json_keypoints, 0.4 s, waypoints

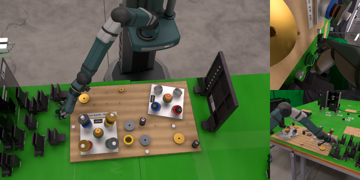R 470 -583 26, -11 -74 -66, 99 -14 0, 36, tips 15 12 124, 15 82 126, 6 44 74. Base. Camera 1157 -405 1448, -46 15 -88, 22 97 6
{"arm": {"points": [482.7, -493.5, 105.5, 442.1, -578.6, 26.1, 497.6, -586.5, 26.0], "thumb": [15.2, 11.6, 124.3], "index": [14.8, 81.7, 125.6], "middle": [6.2, 43.7, 74.0]}, "base": [0.0, 0.0, 0.000]}

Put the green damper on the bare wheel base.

{"arm": {"points": [482.5, -495.4, 101.4, 442.0, -580.5, 22.2, 496.8, -588.5, 22.0], "thumb": [15.3, 11.5, 124.3], "index": [14.7, 81.9, 125.6], "middle": [6.2, 43.7, 74.1]}, "base": [0.3, 0.0, 0.000]}
